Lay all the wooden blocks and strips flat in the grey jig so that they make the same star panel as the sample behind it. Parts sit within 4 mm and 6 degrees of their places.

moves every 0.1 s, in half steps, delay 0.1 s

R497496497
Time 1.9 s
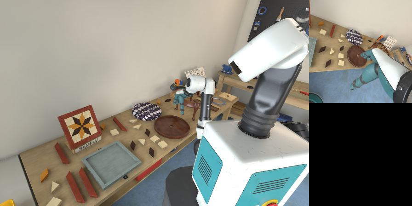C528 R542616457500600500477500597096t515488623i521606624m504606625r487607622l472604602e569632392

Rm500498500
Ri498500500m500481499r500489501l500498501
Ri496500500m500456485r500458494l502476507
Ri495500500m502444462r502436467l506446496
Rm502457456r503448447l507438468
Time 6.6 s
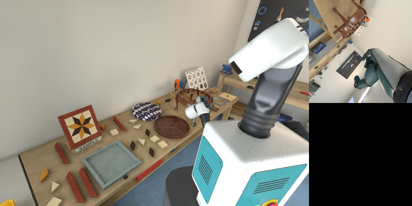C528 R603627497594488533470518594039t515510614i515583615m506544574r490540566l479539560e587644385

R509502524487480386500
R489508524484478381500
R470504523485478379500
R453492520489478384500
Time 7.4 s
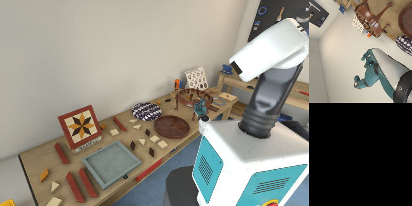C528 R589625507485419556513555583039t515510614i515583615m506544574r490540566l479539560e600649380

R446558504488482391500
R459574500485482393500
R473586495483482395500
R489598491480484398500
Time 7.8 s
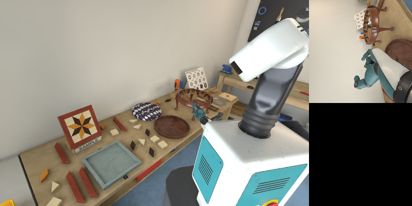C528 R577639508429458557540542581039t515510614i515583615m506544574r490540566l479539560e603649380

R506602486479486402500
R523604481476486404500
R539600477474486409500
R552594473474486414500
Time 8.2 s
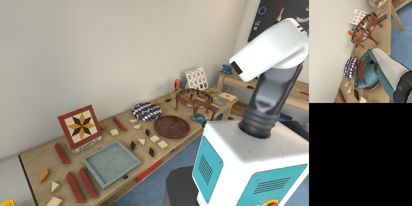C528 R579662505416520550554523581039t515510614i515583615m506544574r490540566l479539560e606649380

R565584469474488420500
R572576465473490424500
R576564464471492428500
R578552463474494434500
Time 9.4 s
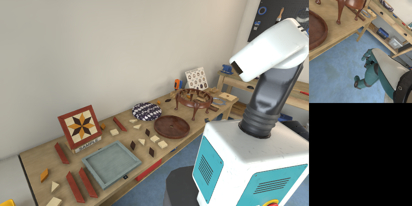C528 R621693484491599505554501584039t515510614i515583615m506544574r490540566l479539560e612648380

R522496485492500486500
R513496490495500491500
hold
hold
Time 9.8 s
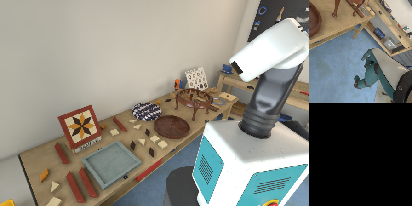C528 R626693482499600500554501584039t515510614i515583615m506544574r490540566l479539560e612648380

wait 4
R497496500
hold
hold
hold
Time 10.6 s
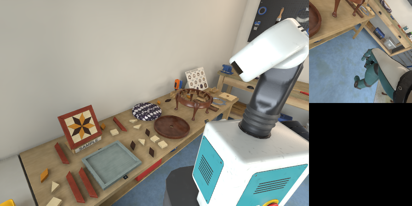C528 R625693482500600500554501584039t515510614i515583615m506544574r490540566l479539560e612648381

R499510496501500499500
R499526496
R499542496
R499540499
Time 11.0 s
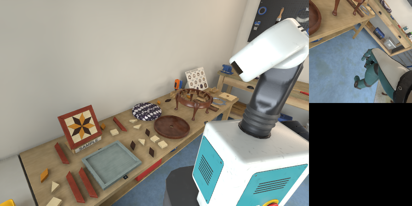C528 R626697482500600500554500584039t515510614i515583615m506544574r490540566l479539560e612648380

R499526499
hold
hold
hold
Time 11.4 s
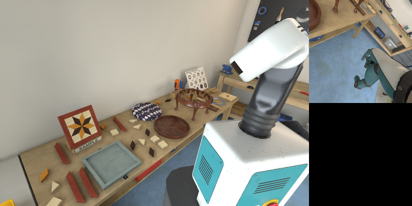C528 R626702482500600500554500584039t515510614i515583615m506544574r490540566l479539560e611648381

B500500501
B500500505
B501499511
B502499518
B502498524
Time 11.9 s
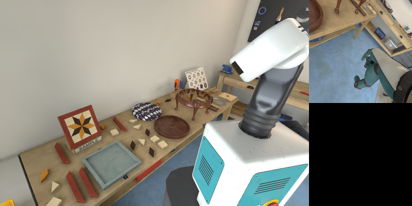C528 R623702483500600500553500585039t515510614i515583615m506544574r490540566l479539560e610648381

B502498530
B502498536
B503498542
B504497547
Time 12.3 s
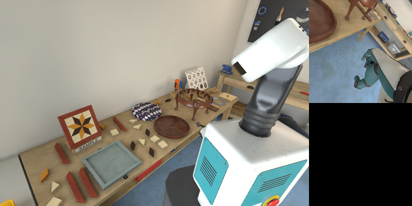C528 R611702489500600500546500589039t515510614i515583615m506544574r490540566l479539560e607648386

B504496552
B504496557
B505496562
B505496566
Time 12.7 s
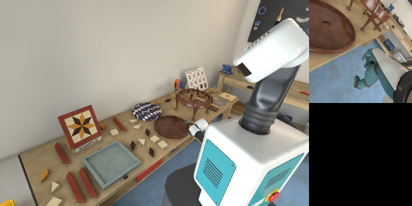C528 R589702496500600500532500595039t515510614i515583615m506544574r490540566l479539560e599648395

B506496571
B506496575
B506495578
B506495582
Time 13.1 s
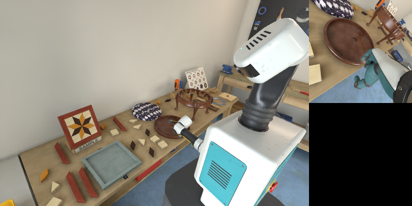C528 R556702501500600500513500599039t515510614i515583615m506544574r490540566l479539560e587648404

B507495585
B507495587
B507494588
B507494589
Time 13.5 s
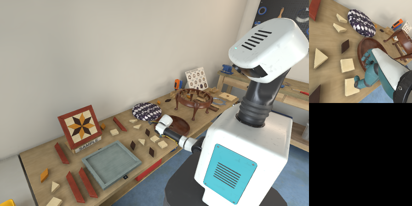C528 R517702499500600500489500599039t515510614i515583615m506544574r490540566l479539560e570648411

B507495589
B507495592
B507495590
B507494589
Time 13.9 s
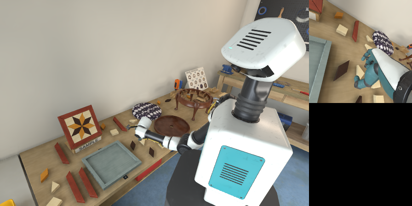C528 R477702486500600500464500593039t515510614i515583615m506544574r490540566l479539560e550648414

B507494589
B507495588
B507495587
B506495584
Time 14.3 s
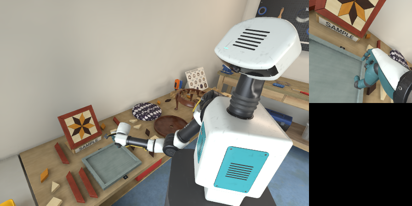C528 R442702463500600500441500581039t515510614i515583615m506544574r490540566l479539560e531648412

B506495582
B506495579
B506495576
B506496572
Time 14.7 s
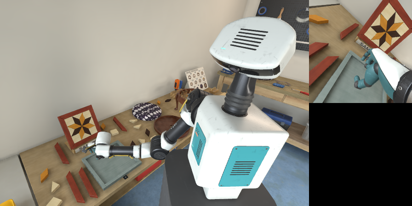C528 R416702434500600500424500565039t515510614i515583615m506544574r490540566l479539560e514648406

B506496569
B505496563
B504496559
B504497554
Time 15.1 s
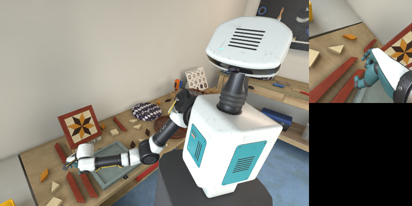C528 R399702406500600500413500549039t515510614i515583615m506544574r490540566l479539560e501648398

B504497549
B503497544
B502497538
B502498532
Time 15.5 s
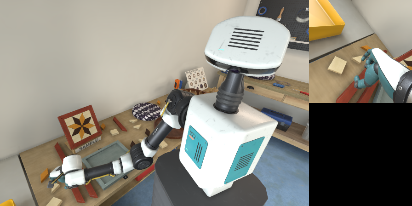C528 R391702384500600500406500535039t515510614i515583615m506544574r490540566l479539560e493648391

B502499526
B502499520
B501499513
B501499507
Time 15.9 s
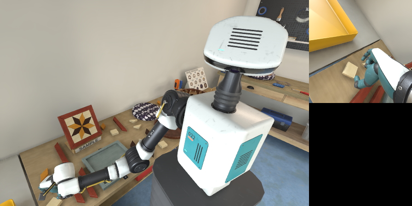C528 R388702372500600500404500528039t515510614i515583615m506544574r490540566l479539560e489648387

hold
R503496501
hold
hold
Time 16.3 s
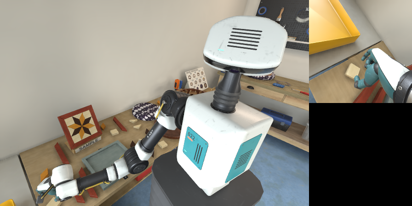C528 R387702370500600500404500527039t515510614i515583615m506544574r490540566l479539560e488648386

hold
E493499
E473497
E443493
E409488
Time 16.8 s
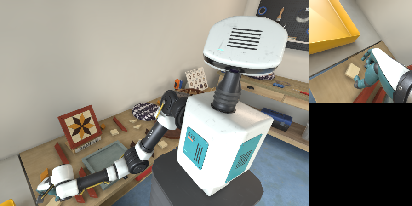C528 R387702370500600500404500527039t515510614i515583615m506544574r490540566l479539560e488648386

E379484
E357481
E345479
E345480
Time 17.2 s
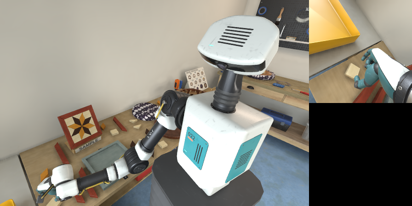C528 R387702370500600500404500527039t515510614i515583615m506544574r490540566l479539560e488648386

E355481
E377484
E408488
E444493
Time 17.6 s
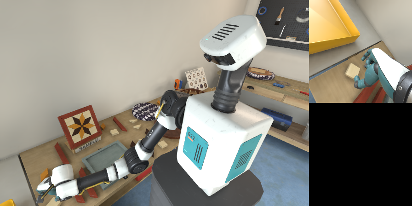C528 R387702370500600500404500527039t515510614i515583615m506544574r490540566l479539560e488648386

hold
hold
hold
hold
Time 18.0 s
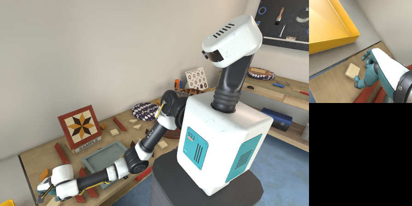C528 R387702370500600500404500527039t515510614i515583615m506544574r490540566l479539560e488648386

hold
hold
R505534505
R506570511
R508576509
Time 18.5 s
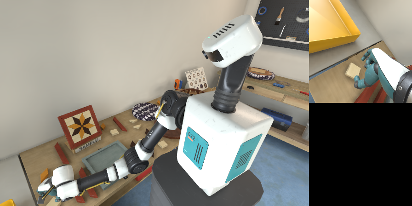C528 R388706370500600500404500527039t515510614i515583615m506544574r490540566l479539560e488648386

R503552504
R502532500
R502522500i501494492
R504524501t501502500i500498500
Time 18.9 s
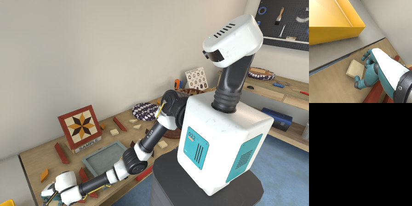C528 R388715371500600500404500527038t514510613i515583615m506544574r490540566l479539560e487647384

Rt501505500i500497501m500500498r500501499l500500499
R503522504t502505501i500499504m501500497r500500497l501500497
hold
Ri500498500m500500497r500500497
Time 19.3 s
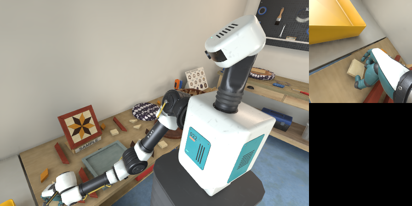C528 R388716371500600499404501526035t514511611i515579615m506544572r490540564l479539558e486647384

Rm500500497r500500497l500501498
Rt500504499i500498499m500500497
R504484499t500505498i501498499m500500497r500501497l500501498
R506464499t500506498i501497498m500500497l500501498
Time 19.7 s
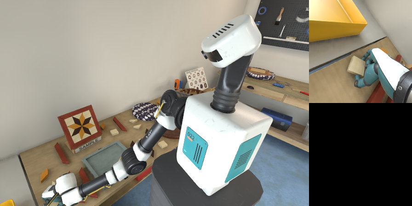C528 R388718371500600500404500527032t515514613i515578614m506544569r490540561l479540555e486647384

R505444507500498500500i501495499m500500497r500501497l500501498
R511440520500492500500i500495498m500500497l500501498
R519440544500484500500r500501498l500501498
R530438564500474500500m500501498r500501498l500501498
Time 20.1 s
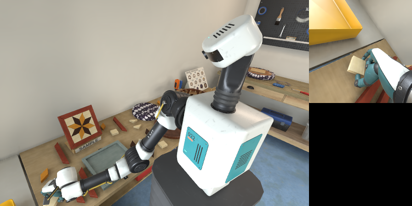C528 R389709374500600500403500524031t515515612i516578613m506544565r490541558l478541553e489648388

R537448581500466500500t500505499m500501498
R542470588500462500500i501495499r499501499
R543490590500462500500
R541496591500462500500
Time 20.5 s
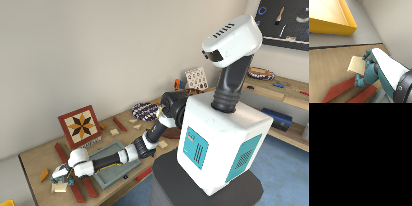C528 R396702390499600500400499502031t515515611i515578613m506545563r490542556l478542551e497649409

R541496591500460498500
R541496589500462498500
R541496591500462500500
R541496591500462500500
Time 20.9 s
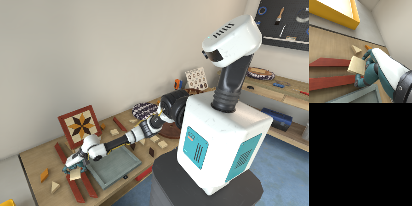C528 R404702407500600500403500476031t515515611i516578613m506545563r490542556l478542551e502639435

R541496591500462500500
R541498591500462498500
R537500581498468498500
R529500564500474498500
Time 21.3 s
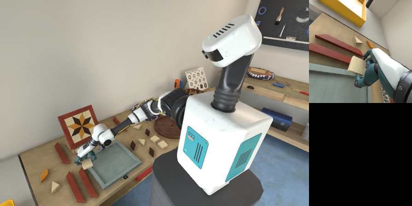C528 R412702426500600500413500451031t515515611i516578613m506545563r490542556l478542551e502619456

R524504551500478500500
R523506545500480500500
R523516545500482500500
R521528545502482498500
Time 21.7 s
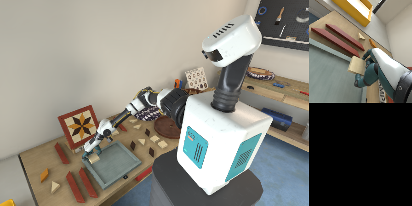C528 R417703437499600500421499439031t515515611i516578613m506545563r490542556l478542551e497605462

R517528530500486498500
R510516511
R504502499500496500500
hold
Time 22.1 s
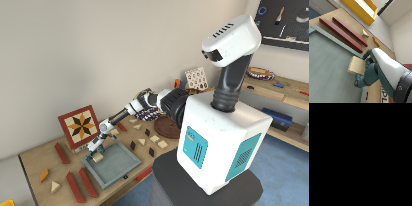C528 R419708442500600500426500433031t515515611i516578613m506545563r490542556l478542551e496607460

hold
R502516500495506509500
R502536502491510518500
R504540501490510516500
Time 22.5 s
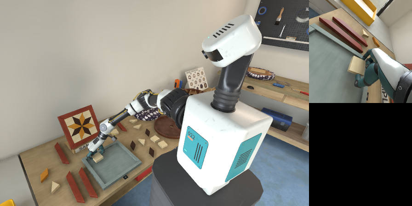C528 R420710443496600498425496434031t515515611i516578613m506545563r490542556l478542551e497608460

R500524498t501504499i500496499
R499510496t500501500i500499500
Rt500499502i500501502
R502500498i500501503
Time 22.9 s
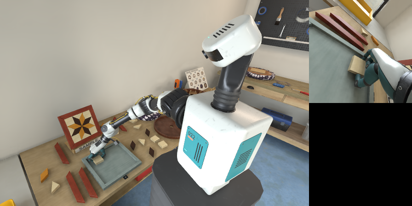C528 R419715443491599495423490437032t515515611i515579613m506545563r490542556l478542551e499615457

hold
Rt500499502
hold
Rt500498503
Rt500497503
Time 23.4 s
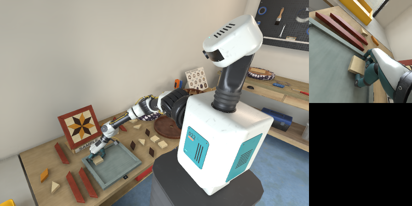C528 R419715443491599495423490437032t515515612i515580616m506545563r490542556l478542551e499615457

R505498493503496495500
R508494489505492491500
R510494484506490487500t500496502
R508494485506492489500t501497500i500502500m500499512r500498510l501497508
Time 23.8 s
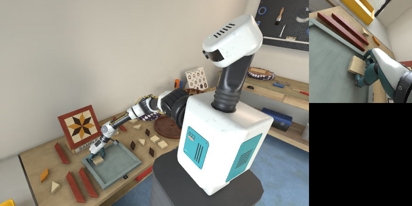C528 R420715442494600497425494434033t514514614i515580616m506545563r490542556l478542551e499614457

R504496487505494493500t501502498i500499500m500499510r500498509l501497507
Rt501507497i500496499m500499505r500499504l501499504
Rt501508498i501494499m500500497r500500497l501501498
Rt500499497i500499495m500500502r500500502l500500502
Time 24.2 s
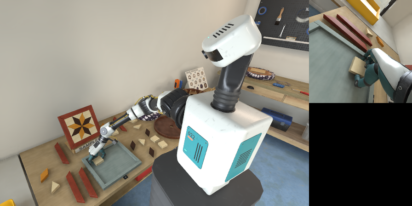C528 R421714441500600500427499431032t515515613i515579616m506544572r490540564l479539558e499615457

Rt500498500i500501500r500500503l500499502
Rt500502500i500498500m500500501r500500501l500500501
Rt500506501i500496502m500500497r500500497l501500497
Rt500507498i500494498
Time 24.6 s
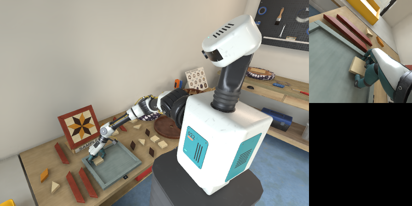C528 R421715441499600500427499431033t515514612i515580615m506543573r490540565l479539558e499615457

Ri501495498m500500497r500500497l501501498
R499498496m500500497r500500497l500501498
Rt500504499m500500497l500500498
Rm500500497r500501497l500500498
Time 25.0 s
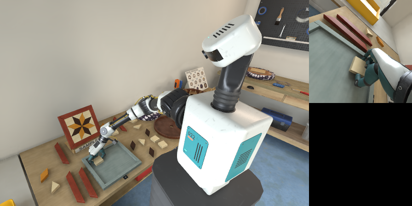C528 R421715441499600500427499431030t515516611i516579614m506543569r490540561l479540555e499615457

Rm500500497r500501497l500501498
hold
Rt501504499m500501498r500501498l500501498
R500494502500504500500
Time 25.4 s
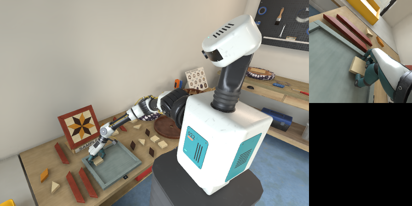C528 R421715440499600500427499431030t515516611i516579614m506543565r490541558l478541552e499615457

R498492511500510500500
R496492513500512500500i500495498m500501499r500501499l500501499
R497498507
Rt500502500i500498500
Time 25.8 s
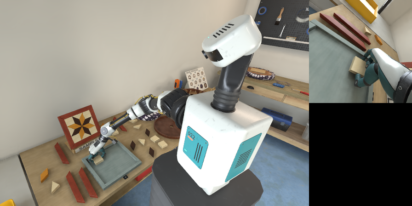C528 R421714442499600499424499435031t516516611i516578614m506545564r490542556l478541551e499614458

R499502496t500501500i500500501m500499501r500499501l500499501
Rt500498503i501502504
hold
R502496498
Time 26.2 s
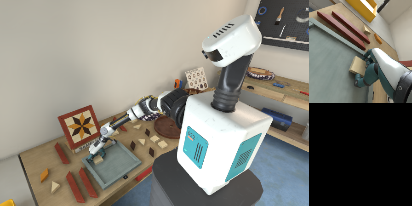C528 R420715443499600499423499436032t515515611i515580615m506544564r490541557l478541551e499615457

Rt500500501i500500501
hold
R502496498
R502478498
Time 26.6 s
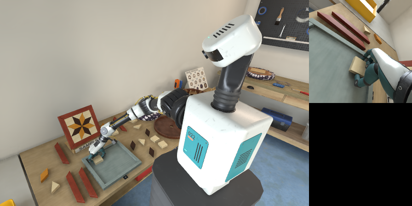C528 R420715443499600499423499436033t516514614i516580617m506544564r490541557l478541552e499615457

R501458494t500501495i499499493m500499510r500499509l501498508
R495448481t501509492i501493490
R490456463t501508493i501493492
R480474436t500498500i500502501
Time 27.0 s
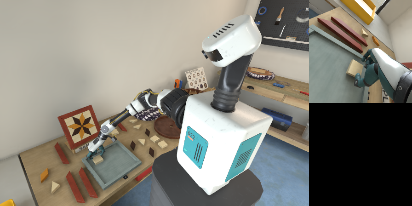C528 R420708441499600499423499436025t516519608i516576609m506543573r490540565l479539559e497607461

R471488418502498498500t500503498i500497498m500501499r500500499l500500499
R466496400t500498499i500498498m500501500r499500500l501500500
R463496397t500503497i501493496r500500499l500500499
R463496395500500502500t500502500i500498500m500500501r500500501l500500501
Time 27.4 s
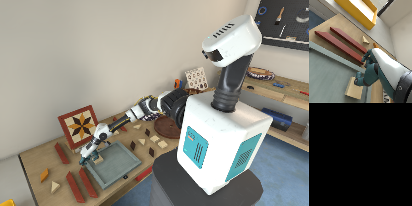C528 R414706425501600500424500435023t516521606i517573607m506544573r490540565l479539559e499615457

R463496395t500501500i500499500
R463500395t501502501i500501501
R464504398500498500500t501500500i500498500
R470512416t500501500i500500501
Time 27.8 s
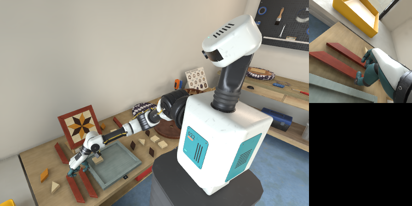C528 R406706405500600500424500435020t517522607i517571607m506544574r490540566l478539560e498632442

R478518439
R490514465i500501500
R498504486500500502500
hold
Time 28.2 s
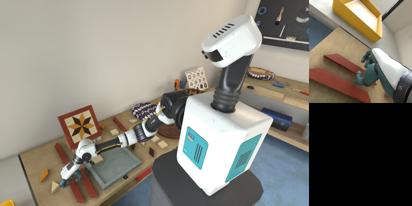C528 R402709394501600500425500434019t517523606i517571608m506544574r490540566l478539560e495641428

R502496500
hold
hold
R502518498
R502538500
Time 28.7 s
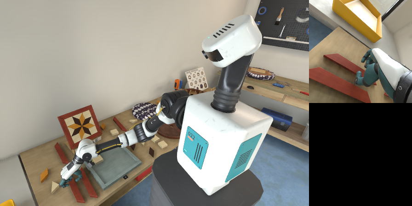C528 R402709394500600500425500434019t516523606i517571608m506544574r490540566l478539560e495641428

R502542500
R500528498t501505500i501495500
R500514498
hold
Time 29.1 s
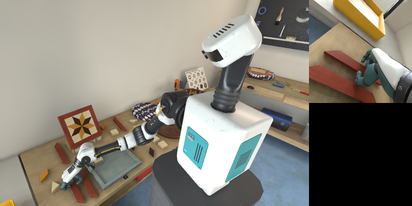C528 R402717394500600500425500434018t517524606i517570608m506544574r490540566l478539560e494643423

Rt500498500i499500500
Rt500500499i500498499m500500499r500500499l501500499
Rt500503498i500495498m500500497r500500497l501500497
Rt500505498i501494498
R502498500m500500497r500500497
